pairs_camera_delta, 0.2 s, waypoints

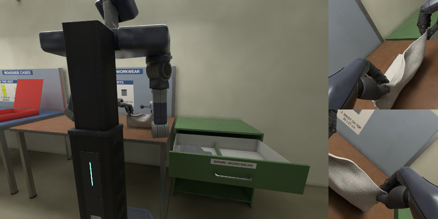R -97 56 1126, -4 78 63, -4 -63 78, 0, tips 17 40 125, 22 52 126, 5 48 127, -12 47 122, -28 49 110. L -315 48 1164, 28 92 27, -61 39 -69, 0, tips 14 -38 125, 21 -53 127, 4 -54 125, -13 -47 121, -28 -49 109. Base. Camera 1199, 1 -98 -18

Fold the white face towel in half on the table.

R: position x=-4 y=+21 z=-16 rotation rx=+1.4 ry=+0.0 rz=+0.1 thumb thumb_x=+4 thumb_y=+40 thumb_z=-22 index index_x=-4 index_y=-23 index_z=-11 middle middle_x=+0 middle_y=-12 middle_z=-7 ring ring_x=+0 ring_y=+0 ring_z=+0 little little_x=+0 little_y=+0 little_z=+0 | L: position x=-4 y=+21 z=-15 rotation rx=+0.2 ry=+1.3 rz=+1.3 grip=-1 thumb thumb_x=+6 thumb_y=-42 thumb_z=-23 index index_x=-3 index_y=+25 index_z=-12 middle middle_x=+0 middle_y=+11 middle_z=-5 ring ring_x=+0 ring_y=+0 ring_z=+0 little little_x=+0 little_y=+0 little_z=+0 | base forward=+0 left=+0 turn_left=+0.0
